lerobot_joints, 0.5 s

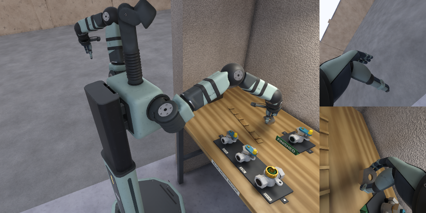R joints 116 8 -28 70 -38 -7 -10, 644 -330 71, 1 -1 -100, 96 27 1, 47, tips 12 6 105, 20 64 105, 5 66 105, -8 35 47. L joints 168 10 -116 112 -43 -23 -8, 72 624 323, 0 3 -100, -31 -95 -3, 81, tips 13 10 103, 18 -89 104, 3 -89 105, -11 -90 102. Torso joints 718. Base. Camera -302 -718 810, 45 68 -58, 81 -59 -7
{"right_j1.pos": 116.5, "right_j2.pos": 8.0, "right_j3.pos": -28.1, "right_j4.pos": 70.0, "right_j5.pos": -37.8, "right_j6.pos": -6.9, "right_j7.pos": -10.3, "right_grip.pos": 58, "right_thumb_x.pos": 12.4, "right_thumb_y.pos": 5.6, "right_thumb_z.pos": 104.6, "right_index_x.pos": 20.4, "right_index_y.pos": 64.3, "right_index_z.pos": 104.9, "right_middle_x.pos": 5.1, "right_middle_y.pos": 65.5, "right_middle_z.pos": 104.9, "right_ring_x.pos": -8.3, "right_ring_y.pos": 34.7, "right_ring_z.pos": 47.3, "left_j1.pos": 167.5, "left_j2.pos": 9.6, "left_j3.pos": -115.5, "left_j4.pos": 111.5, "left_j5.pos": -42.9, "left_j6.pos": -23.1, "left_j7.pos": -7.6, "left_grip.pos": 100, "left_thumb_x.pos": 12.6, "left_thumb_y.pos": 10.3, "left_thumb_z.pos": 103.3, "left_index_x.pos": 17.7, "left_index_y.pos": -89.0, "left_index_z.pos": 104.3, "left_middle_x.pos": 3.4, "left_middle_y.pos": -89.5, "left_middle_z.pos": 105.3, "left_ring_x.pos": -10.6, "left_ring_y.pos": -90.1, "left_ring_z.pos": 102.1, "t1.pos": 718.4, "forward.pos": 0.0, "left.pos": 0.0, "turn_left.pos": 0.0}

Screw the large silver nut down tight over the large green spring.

{"right_j1.pos": 116.1, "right_j2.pos": 7.7, "right_j3.pos": -27.7, "right_j4.pos": 69.2, "right_j5.pos": -37.4, "right_j6.pos": -7.4, "right_j7.pos": -9.8, "right_grip.pos": 40, "right_thumb_x.pos": 13.7, "right_thumb_y.pos": 22.6, "right_thumb_z.pos": 102.9, "right_index_x.pos": 19.6, "right_index_y.pos": 56.5, "right_index_z.pos": 103.9, "right_middle_x.pos": 5.5, "right_middle_y.pos": 57.3, "right_middle_z.pos": 103.0, "right_ring_x.pos": -8.3, "right_ring_y.pos": 35.6, "right_ring_z.pos": 47.4, "left_j1.pos": 167.1, "left_j2.pos": 10.2, "left_j3.pos": -114.7, "left_j4.pos": 111.0, "left_j5.pos": -42.6, "left_j6.pos": -22.7, "left_j7.pos": -7.0, "left_grip.pos": 100, "left_thumb_x.pos": 12.6, "left_thumb_y.pos": 10.3, "left_thumb_z.pos": 103.3, "left_index_x.pos": 17.8, "left_index_y.pos": -89.0, "left_index_z.pos": 104.3, "left_middle_x.pos": 3.4, "left_middle_y.pos": -89.5, "left_middle_z.pos": 105.3, "left_ring_x.pos": -10.6, "left_ring_y.pos": -90.1, "left_ring_z.pos": 102.1, "t1.pos": 718.5, "forward.pos": -25.2, "left.pos": -29.7, "turn_left.pos": -3.2}
